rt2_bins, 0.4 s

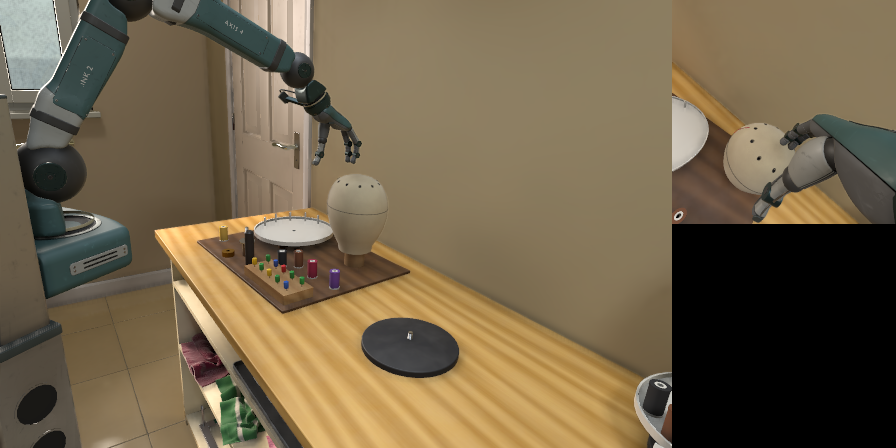R 584 -302 1107, 0 0 -100, 85 -53 0, 85, tips 15 -5 124, 24 93 126, 6 97 125. Camera -417 -800 1308, 85 42 -32, 45 -89 3

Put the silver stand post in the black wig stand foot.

0 119 188 92 128 129 150 72 128 132 128 128 126 128 128 122 128
